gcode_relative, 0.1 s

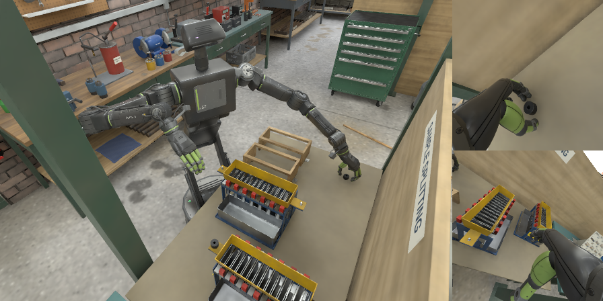R 403 -228 339, 0 0 -100, 94 35 0, 96, tips 15 -22 117, 21 116 118, 4 117 119, -12 117 115, -28 114 95. L 577 539 14, 0 0 -100, -89 -46 0, 48, tips 15 -15 124, 24 -78 125, 6 -78 125, -10 -40 66, -21 -39 60. Base. Camera 1117 -388 1024, -68 30 -67, 44 90 -5

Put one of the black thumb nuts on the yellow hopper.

T2 G91 G1 X0.0 Y0.0 Z0.0 A0.0 B0.0 C0.0 S39.7
T2 M100 (thumb) -0.1 -2.7 0.0
T2 M100 (index) 0.0 2.5 0.0
T2 M100 (middle) 0.0 2.0 0.0
